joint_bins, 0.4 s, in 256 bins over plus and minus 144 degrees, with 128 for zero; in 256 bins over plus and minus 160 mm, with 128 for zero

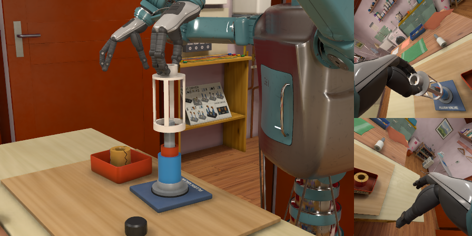R joints 96 44 -63 116 62 -98 63, 526 -182 260, 0 0 -100, 100 0 0, 96, tips 15 -12 123, 21 106 124, 4 106 125. L joints 141 32 -107 114 91 -100 117, 474 174 306, 0 0 -100, -73 -68 0, 29, tips 15 -25 124, 21 -70 125, 3 -68 125. Torso joints 251. Base. Camera 670 1128 447, -21 -94 -25, -98 22 -1

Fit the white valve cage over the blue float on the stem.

128 128 128 128 128 128 128 255 128 128 128 128 128 128 128 128 128 124 128 124 132 123 132 134 38 128 128 128 128 128 128 128 128 128 128 128 128 128
